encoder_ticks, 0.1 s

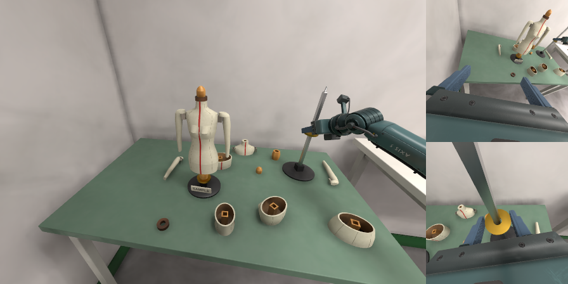R joints 70 62 -58 76 -116 44 15, 678 -463 935, 85 -1 -52, -1 -100 1, 54. L joints -5 49 65 126 -79 95 -9, 333 410 1023, 77 -45 -44, -47 -88 9, 110. Torso joints 260. Base. Head -6 29. Camera 120 -10 1215, 87 -9 -48, -10 -99 0
2847,2749,1385,2909,723,2550,2217,54,1985,2606,2793,3485,1152,3129,1949,110,260,0,0,2048,1980,2378

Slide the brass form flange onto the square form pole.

2779,2749,1376,2908,698,2475,2238,44,1985,2606,2793,3485,1151,3129,1949,110,260,0,0,2048,1980,2378
